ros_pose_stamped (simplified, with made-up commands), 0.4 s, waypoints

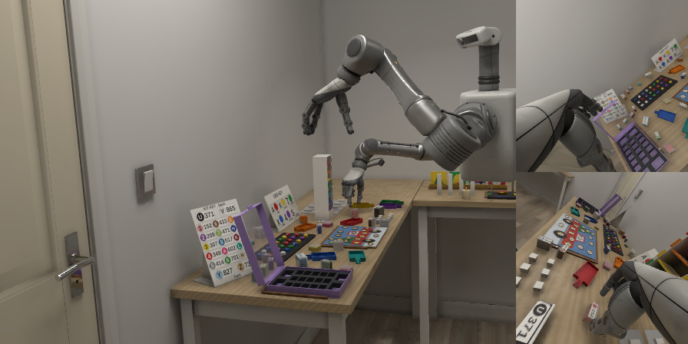R 628 -281 64, 0 0 -100, 27 96 0, 30, tips 13 19 134, 17 82 135, 6 47 81, -11 43 72. L 394 515 455, 0 0 -100, -100 0 0, 104, tips 9 10 133, 25 -112 135, 7 -113 135, -11 -113 131. Base. Camera -243 2040 609, 49 -86 -16, -87 -49 -6
right_pose: {position: {x: 0.6281, y: -0.2813, z: 0.0642}, orientation: {x: 0.137, y: 0.991, z: 0.001, w: 0.001}}
right_gripper: {position: 0.0296}
right_thumb: {thumb_x: 0.0134, thumb_y: 0.0190, thumb_z: 0.1341}
right_index: {index_x: 0.0165, index_y: 0.0824, index_z: 0.1352}
right_middle: {middle_x: 0.0065, middle_y: 0.0471, middle_z: 0.0806}
right_ring: {ring_x: -0.0108, ring_y: 0.0435, ring_z: 0.0719}
left_pose: {position: {x: 0.3938, y: 0.5145, z: 0.4552}, orientation: {x: 0.707, y: -0.707, z: 0.000, w: 0.001}}
left_gripper: {position: 0.1037}
left_thumb: {thumb_x: 0.0088, thumb_y: 0.0099, thumb_z: 0.1331}
left_index: {index_x: 0.0249, index_y: -0.1124, index_z: 0.1349}
left_middle: {middle_x: 0.0065, middle_y: -0.1126, middle_z: 0.1353}
left_ring: {ring_x: -0.0114, ring_y: -0.1133, ring_z: 0.1313}
base: {forward: 0.0000, left: 0.0000, turn_left: 0.000}

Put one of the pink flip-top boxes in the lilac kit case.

right_pose: {position: {x: 0.6292, y: -0.2817, z: 0.0352}, orientation: {x: 0.141, y: 0.990, z: 0.001, w: 0.000}}
right_gripper: {position: 0.0294}
right_thumb: {thumb_x: 0.0134, thumb_y: 0.0190, thumb_z: 0.1347}
right_middle: {middle_x: 0.0065, middle_y: 0.0471, middle_z: 0.0807}
right_ring: {ring_x: -0.0108, ring_y: 0.0435, ring_z: 0.0720}
left_pose: {position: {x: 0.3939, y: 0.5146, z: 0.4551}, orientation: {x: 0.707, y: -0.707, z: 0.000, w: 0.001}}
